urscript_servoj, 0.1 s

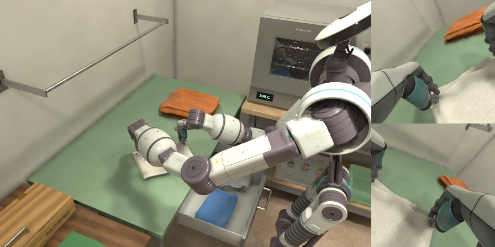R joints 33 2 -28 97 -27 -101 65, 691 -77 866, 4 -4 -100, 70 -71 6, 0, tips 22 47 154, 30 66 156, 6 63 154. L joints 67 26 -63 63 72 -48 -20, 861 85 862, 3 -4 -100, -69 72 -5, 0, tips 23 -45 153, 35 -63 155, 7 -60 153. Torso joints 550. Base. Camera 107 1175 1938, 34 -75 -57, -91 -42 1
servoj([0.5725, 0.0340, -0.4928, 1.6880, -0.4694, -1.7560, 1.1279]) # right
rq_move(255) # right
set_thumb([0.022, 0.047, 0.154]) # right
set_index([0.030, 0.066, 0.156]) # right
set_middle([0.006, 0.063, 0.154]) # right
servoj([1.1775, 0.4562, -1.0941, 1.1079, 1.2538, -0.8316, -0.3541]) # left
rq_move(255) # left
set_thumb([0.023, -0.045, 0.153]) # left
set_index([0.035, -0.063, 0.155]) # left
set_middle([0.007, -0.060, 0.153]) # left
set_torso([0.550])
set_base([0.000, 0.000, 0.0000])

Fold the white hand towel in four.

servoj([0.5734, 0.0373, -0.4769, 1.6646, -0.4511, -1.7301, 1.1271]) # right
set_thumb([0.025, 0.078, 0.140]) # right
set_index([0.029, 0.045, 0.146]) # right
set_middle([0.007, 0.054, 0.149]) # right
servoj([1.1813, 0.4260, -1.0977, 1.0597, 1.2506, -0.8248, -0.3745]) # left
set_thumb([0.025, -0.073, 0.141]) # left
set_index([0.028, -0.043, 0.146]) # left
set_middle([0.007, -0.054, 0.150]) # left
